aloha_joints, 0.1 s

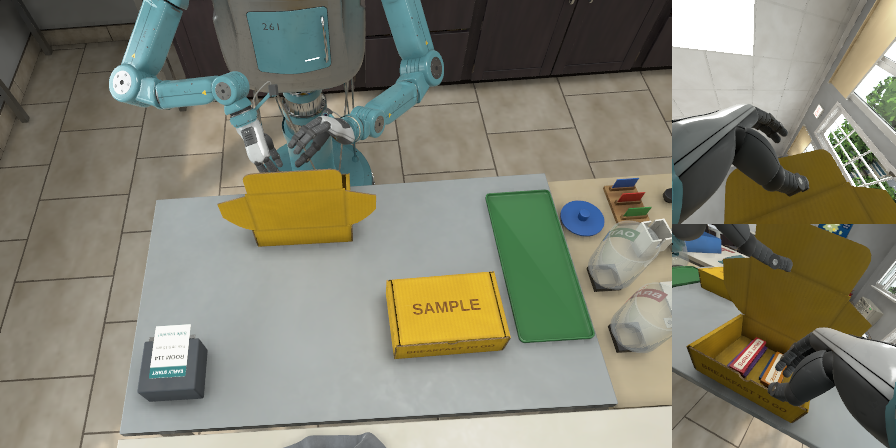R joints 50 35 -64 124 24 -77 82, 449 -45 902, 0 38 -93, 100 0 0, 20, tips 15 30 124, 21 65 126, 4 65 125. L joints 26 22 -35 104 14 10 29, 543 20 1066, 63 -75 -18, -27 0 -96, 68, tips 15 -6 125, 21 -89 125, 4 -88 126. Torso joints 305. Base. Camera 1286 114 1950, -54 -2 -84, 4 100 -5
[0.460, 0.385, -0.606, 1.824, 0.251, 0.173, 0.512, 0.71, 0.015, -0.006, 0.125, 0.021, -0.089, 0.125, 0.004, -0.088, 0.126, 0.870, 0.605, -1.125, 2.159, 0.413, -1.338, 1.436, 0.21, 0.015, 0.030, 0.124, 0.021, 0.065, 0.126, 0.004, 0.065, 0.125, 0.305, 0.000, 0.000, 0.000]

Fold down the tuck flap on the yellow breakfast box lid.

[0.457, 0.380, -0.603, 1.824, 0.250, 0.171, 0.508, 0.71, 0.015, -0.005, 0.125, 0.021, -0.089, 0.125, 0.004, -0.088, 0.126, 0.871, 0.605, -1.126, 2.159, 0.413, -1.338, 1.436, 0.24, 0.015, 0.028, 0.125, 0.021, 0.066, 0.126, 0.004, 0.066, 0.125, 0.305, 0.000, 0.000, 0.000]
